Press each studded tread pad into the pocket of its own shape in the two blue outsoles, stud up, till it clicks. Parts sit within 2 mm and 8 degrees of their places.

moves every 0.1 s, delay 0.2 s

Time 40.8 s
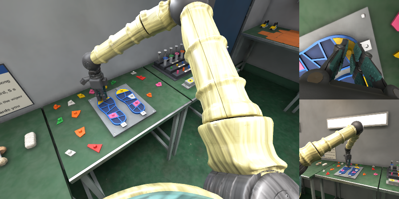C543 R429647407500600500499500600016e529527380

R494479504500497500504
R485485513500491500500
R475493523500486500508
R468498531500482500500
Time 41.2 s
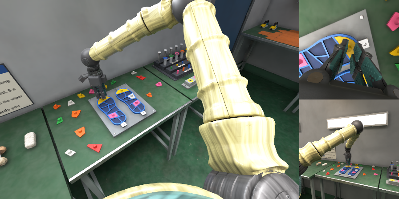C543 R428641407500600500497500600018e530526380

R465499534500479500505e470528506
R465501534500479500500
R469505530500481501500
R475506524501485501500
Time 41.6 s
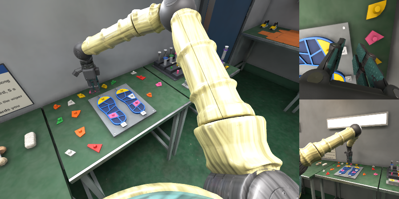C543 R416639419500600500472500596032e519534381

R484505515501491501500
R493502506
R499500501501499501503
hold
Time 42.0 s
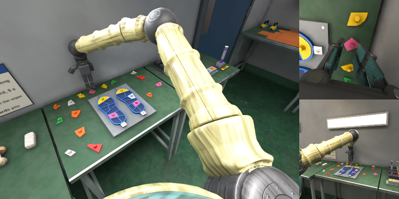C543 R406641430500600499452501588032e508543382

hold
hold
hold
R500511502500500500483
R499523503e495515503
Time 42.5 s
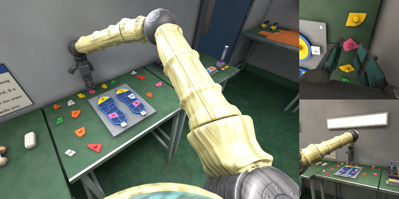C543 R405641430500600500451500587035e508543382

R499526502e494517504
R500520501e498511502
R501511500e500506501
R500505499500500500482e499505501
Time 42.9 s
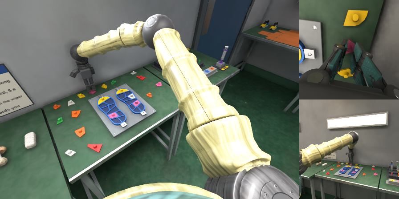C543 R405649431500600499451500587018e506548382

hold
R500501500
hold
R500498500
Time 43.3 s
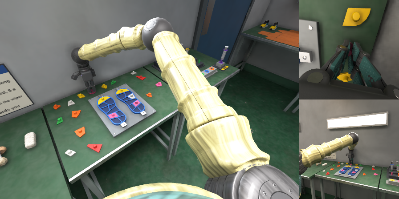C543 R405652431500600499451500587008e506550383

R501484498
R503469496500502500500
R507467490501513500500
R511475484500525499500e514474496
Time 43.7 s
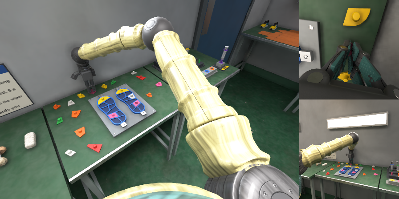C543 R405650431500600500451500587007e507548382

R515486478499536499500e516473495
R518493475499543499500e515471493
R520496473500546499500e513470492
R520496472499547499500e511470490
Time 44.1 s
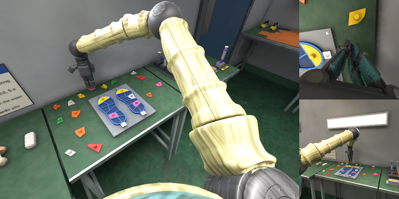C543 R410639425500600500483500599007e512537381

R519498473499546499500e508470488
R519500474499546499500e505470487
R519501473500547499500e503469485
R519502473500547499500
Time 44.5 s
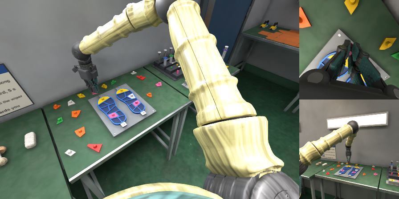C543 R418638413500600500549500587007e518523376

R519503473500546499500
R519503474499545499500e494471480
R516504479499537500500e494478483
R511504485500527500500e494485487
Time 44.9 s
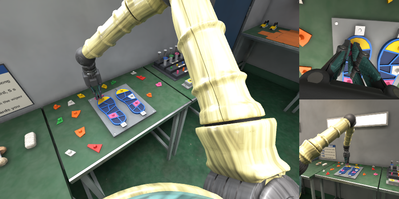C543 R427639402500600501594500535007e517509369

R505503492500515499500e495493493
Re498498498
hold
hold
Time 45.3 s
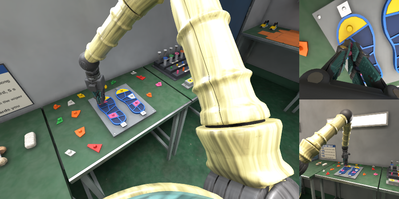C543 R432640395500600500600500494007e515502363

R500508500500501500500
R501516500500502500500
R500516500500500500500
R500511500500498500500
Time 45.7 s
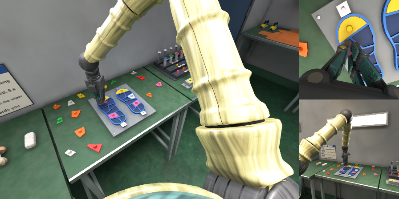C543 R432642395500600500600500493007e514503363

R501507500500501501500
R500507500500504501500
R500512500500502500500
R500517500500499499500
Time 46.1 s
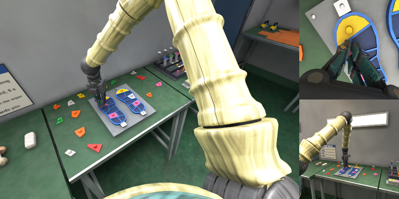C543 R432647395500600500600500493007e512505364

R500518500
R500516500499499500500
R500508500
R500500500e504501502
